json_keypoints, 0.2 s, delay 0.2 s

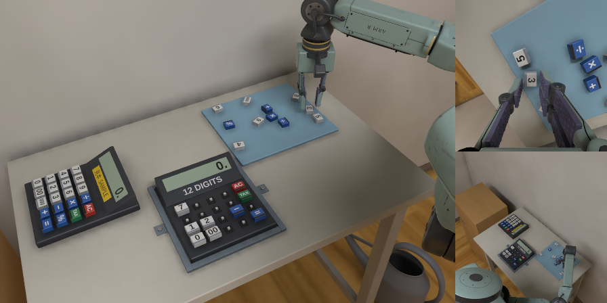R 754 -56 867, 0 0 -100, 39 92 0, 27. Base. Camera -9 459 1510, 70 -26 -67, -38 -92 -4
{"arm": {"points": [754.4, -56.0, 987.0, 745.3, -77.4, 867.0, 763.6, -34.6, 867.0]}, "base": [0.0, 0.0, 0.000]}

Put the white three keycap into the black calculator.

{"arm": {"points": [753.4, -55.5, 972.5, 744.4, -77.0, 852.5, 762.4, -34.0, 852.5]}, "base": [0.0, 0.1, 0.000]}
